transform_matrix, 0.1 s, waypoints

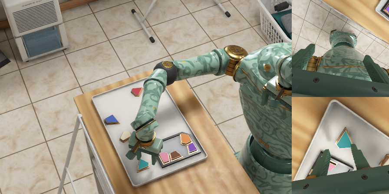R 663 -162 52, 1 0 -100, 46 -89 0, 47. L 330 114 300, 0 0 -100, 0 -100 0, 110. Camera 1222 577 1530, -39 -50 -77, -76 65 -4
right matrix: 0.887 0.462 0.006 0.663 0.462 -0.887 -0.001 -0.162 0.005 0.004 -1.000 0.052; gripper: 0.047
left matrix: 1.000 0.001 -0.001 0.330 0.001 -1.000 0.001 0.114 -0.001 -0.001 -1.000 0.300; gripper: 0.110

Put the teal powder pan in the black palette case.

right matrix: 0.790 0.614 0.014 0.674 0.614 -0.790 0.000 -0.165 0.011 0.009 -1.000 0.046
left matrix: 1.000 0.010 -0.002 0.329 0.010 -1.000 0.000 0.115 -0.002 0.000 -1.000 0.300
